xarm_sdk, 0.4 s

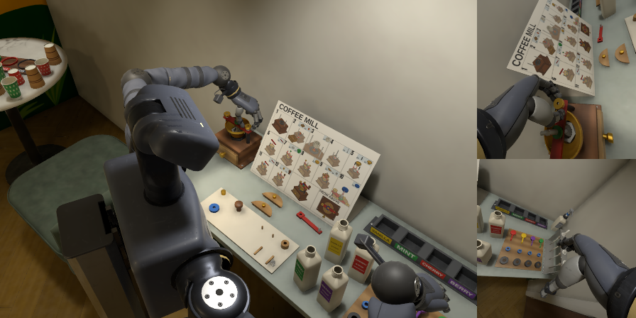R 440 -329 1140, 0 0 -100, 100 0 0, 96, tips 15 -12 123, 21 106 124, 4 106 125, -13 107 122, -28 104 102. L 478 528 968, -1 0 -100, -80 60 1, 25, tips 15 -28 124, 24 -67 126, 6 -68 125, -10 -42 56, -22 -41 51. Base. Camera -23 -544 1939, 28 66 -70, 91 -41 -1
right.set_servo_cartesian([440.2, -329.3, 1140.0, -179.9, -0.1, 90.0])
right.set_gripper_position(850)
right.move_thumb(14.9, -12.0, 123.1)
right.move_index(21.1, 105.6, 124.2)
right.move_middle(3.9, 106.3, 125.3)
right.move_ring(-12.5, 106.7, 121.6)
right.move_little(-28.1, 104.4, 102.2)
left.set_servo_cartesian([478.4, 528.3, 967.9, 179.4, -0.1, -127.1])
left.set_gripper_position(218)
left.move_thumb(14.8, -28.1, 123.7)
left.move_index(24.4, -67.5, 125.6)
left.move_middle(6.1, -68.0, 125.4)
left.move_ring(-9.9, -42.4, 56.1)
left.move_little(-21.6, -41.4, 51.2)
base.move(0.0, 0.0, 0.0)

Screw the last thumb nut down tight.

right.set_servo_cartesian([440.5, -329.2, 1139.9, -180.0, 0.0, 90.0])
left.set_servo_cartesian([478.8, 526.8, 968.3, 179.8, -0.2, -94.8])
left.set_gripper_position(237)
left.move_thumb(14.8, -26.0, 124.2)
left.move_index(23.8, -67.9, 125.5)
left.move_middle(6.1, -68.7, 125.3)
left.move_ring(-9.9, -40.2, 61.1)
left.move_little(-21.6, -39.4, 56.2)
